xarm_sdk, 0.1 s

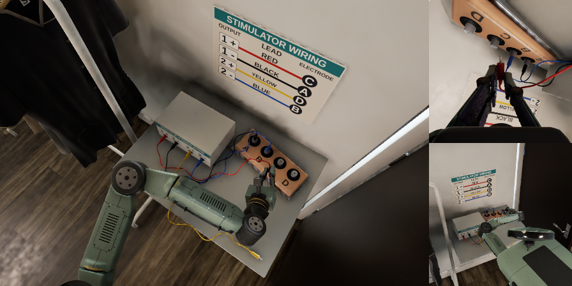R 810 -300 127, 90 4 -42, -20 92 -33, 11. Base. Camera 441 -267 1020, 39 19 -90, 44 -90 0
arm.set_servo_cartesian([810.3, -299.6, 127.5, -141.7, 57.3, -134.3])
arm.set_gripper_position(77)
base.move(0.0, 0.0, 0.0)

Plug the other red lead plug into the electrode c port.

arm.set_servo_cartesian([829.0, -299.3, 127.4, -138.2, 64.5, -137.2])
arm.set_gripper_position(2)
